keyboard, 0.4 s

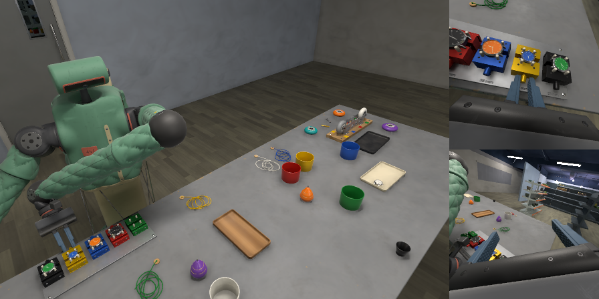R -676 473 494, 94 7 -33, -26 -44 -86, 110. L -541 746 588, 49 66 -58, -76 0 -65, 16. Base. Camera 768, -2 54 84, 100 4 0

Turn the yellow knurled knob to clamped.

L> a1 r10 x1 B 0 0 0.1
